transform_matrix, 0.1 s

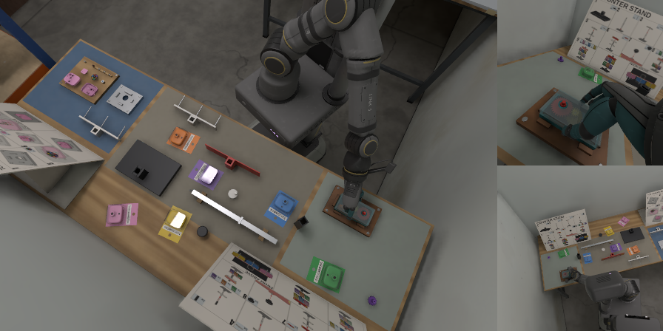R 183 462 834, -12 39 -91, 95 32 1, 31, tips 14 9 105, 11 69 105, 5 38 53. Base. Camera 493 375 1640, -20 -26 -95, -75 66 -2
matrix: -0.293 0.948 -0.121 0.183 0.864 0.317 0.392 0.462 0.410 0.011 -0.912 0.834; gripper: 0.031; thumb: 0.014 0.009 0.105; index: 0.011 0.069 0.105; middle: 0.005 0.038 0.053
base: 0.000 0.000 0.000

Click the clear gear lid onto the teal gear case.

matrix: -0.287 0.951 -0.116 0.182 0.869 0.310 0.386 0.461 0.403 0.009 -0.915 0.825; gripper: 0.017; thumb: 0.016 0.048 0.093; index: 0.018 0.031 0.092
